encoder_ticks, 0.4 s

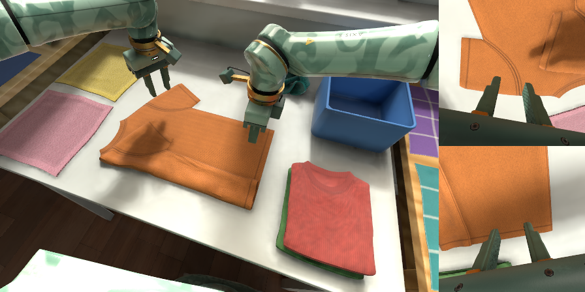R joints 107 10 -109 86 -110 86 -33, 513 -9 75, -1 -1 -100, 99 -12 -1, 36. L joints 101 40 -98 78 120 -98 -60, 599 267 88, -2 1 -100, -78 62 2, 34. Torso joints 221. Base. Head 12 57. Camera 187 14 500, 53 11 -84, 20 -98 0
3269,2157,809,3029,802,3028,1674,36,3197,2500,938,2935,3416,931,1365,34,221,0,0,2048,2179,2701

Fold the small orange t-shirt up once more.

3259,2150,802,2956,815,3024,1609,36,3175,2416,958,2787,3412,930,1303,34,221,0,0,2048,2180,2701
